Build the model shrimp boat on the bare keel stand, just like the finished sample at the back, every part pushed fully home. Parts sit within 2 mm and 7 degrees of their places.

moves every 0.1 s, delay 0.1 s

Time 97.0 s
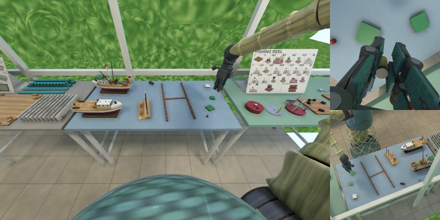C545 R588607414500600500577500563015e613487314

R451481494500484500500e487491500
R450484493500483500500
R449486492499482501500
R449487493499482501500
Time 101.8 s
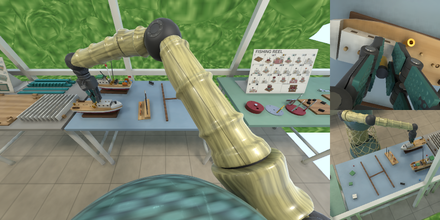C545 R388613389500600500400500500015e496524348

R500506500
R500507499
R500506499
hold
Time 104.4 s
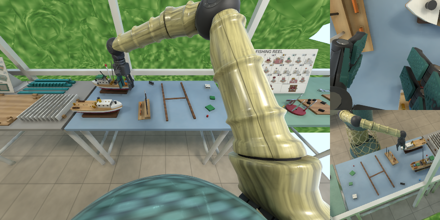C545 R439601411500600500406500533060e539508352

R550499521500512499500e535497501
R550499521500511500500
R550499521500511500500
R549499521500512499500
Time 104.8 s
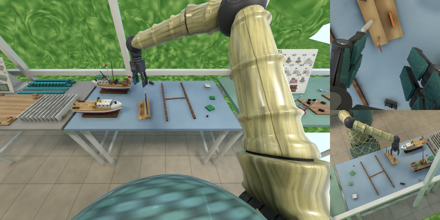C545 R462601420500600500413500549060e554506352

R549500521500512499500
R549501521500512500500e530502499
R550501521500512500500e530503499
R550500521500512499500e527502497
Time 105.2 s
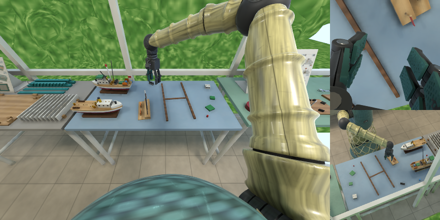C545 R484601429500600500424500565060e568506351

R549500521500512499500
R549500520500512500500
R550501521500512500500
R550501521500512499500e522506498
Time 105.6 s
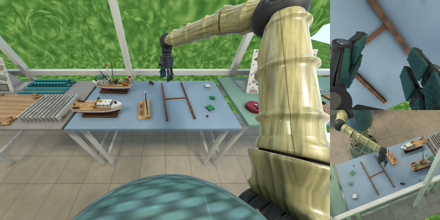C545 R507601439500600500437500578060e579508350

R548502521500512499500e521508499
R549502521500512499500e520508499
R549502521500512500500
R549503521501512500500
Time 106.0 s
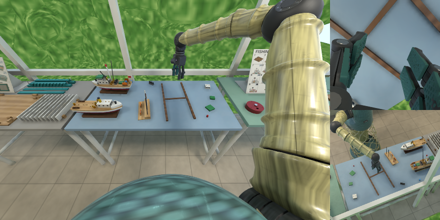C545 R528602448500600499453500588060e588512349

R550504521501512499500
R549504520500512499500
R549505520500511500500
R549506521500511500500e513516503
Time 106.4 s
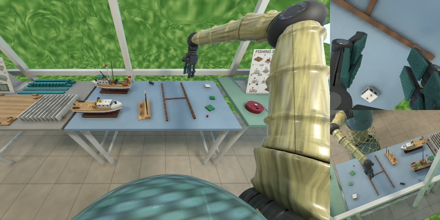C545 R551604457500600499470500595060e594516349

R548506521501511499500e511517505
R548509521501511499500e509518506
R548510520500511499500e507520507
R548513520500510499500
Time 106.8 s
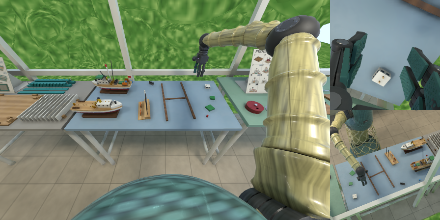C545 R573608467500600499487501599060e599525352

R547516520501510500500
R544521519501510500500
R541526518501509499500
R534534515501509499500
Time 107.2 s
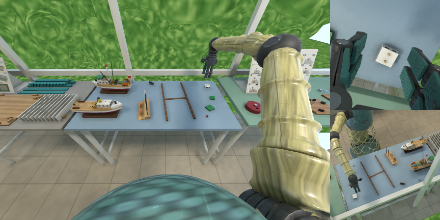C545 R593618475499600499502501600060e599538357

R526541511500508499500
R515542507500507499500
R505537504501506499500
R500521501
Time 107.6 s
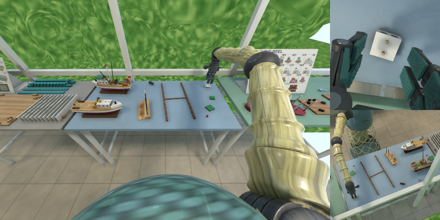C545 R601635479500600499513501599060e597551361

R499505499
hold
hold
R500511499
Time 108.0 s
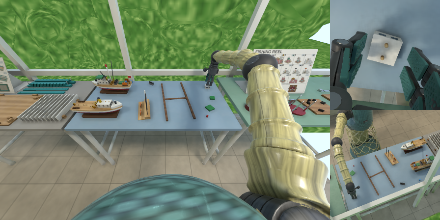C545 R601637479500600500513500599060e597552362

R501521498
R500522499
R500515500e503511500
R499507499e503507500
